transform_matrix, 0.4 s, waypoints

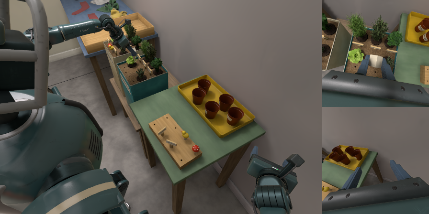R 556 -342 204, 81 30 -50, 34 -94 -2, 82. L 545 474 216, 46 -9 -88, -19 -98 0, 32. Base. Camera 136 -352 770, 37 54 -75, 79 -61 -5
right matrix: 0.474 0.338 0.813 0.556 0.152 -0.941 0.302 -0.342 0.867 -0.019 -0.497 0.204; gripper: 0.082
left matrix: 0.865 -0.190 0.464 0.545 -0.166 -0.982 -0.092 0.474 0.473 0.002 -0.881 0.216; gripper: 0.032
base: 0.000 0.000 0.000

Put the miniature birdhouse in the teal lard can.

right matrix: 0.474 0.331 0.816 0.557 0.148 -0.943 0.296 -0.342 0.868 -0.019 -0.497 0.204
left matrix: 0.865 -0.190 0.465 0.545 -0.168 -0.982 -0.090 0.475 0.474 0.000 -0.881 0.160; gripper: 0.025
base: 0.000 0.000 -0.001
